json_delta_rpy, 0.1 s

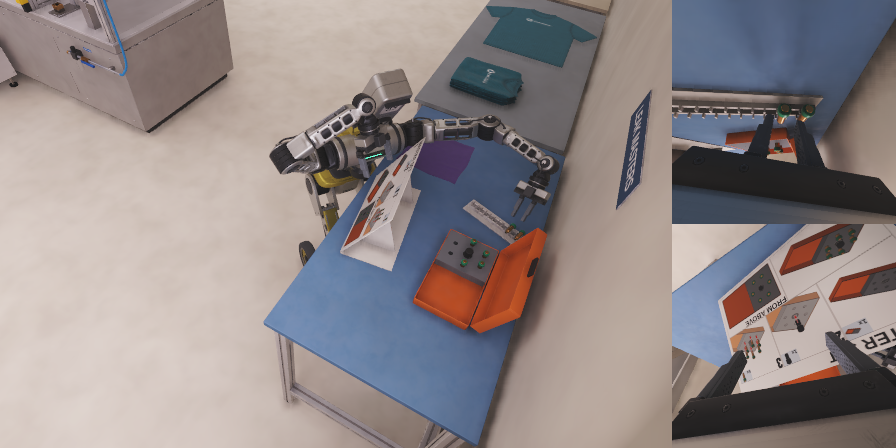R 292 -100 273, 40 16 -90, -37 93 0, 110. L 545 397 61, 33 -56 -76, 94 28 21, 29. Base. Camera 1128 -705 1218, -55 30 -78, 42 90 6

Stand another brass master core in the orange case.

{"left": {"position": {"x": 1.6, "y": -1.4, "z": -5.5}}}
